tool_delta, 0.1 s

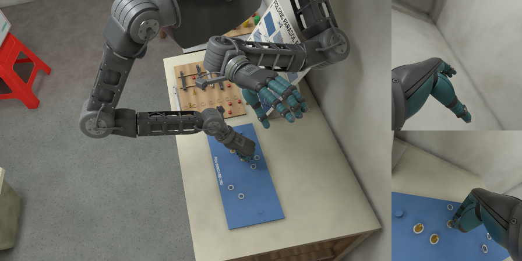R 67 1010 574, 1 100 0, 94 -1 -35, 0, tips 15 37 124, 16 53 126, 7 43 70, -10 41 62. L 113 543 391, 47 55 -69, -31 84 45, 96, tips 15 12 123, 21 -106 124, 4 -106 125, -13 -107 122. Base. Camera 1048, -9 82 57, 99 11 0

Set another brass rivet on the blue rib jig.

R500500504t501505499i501496499m500500500r500500500 L500500500 B500500500
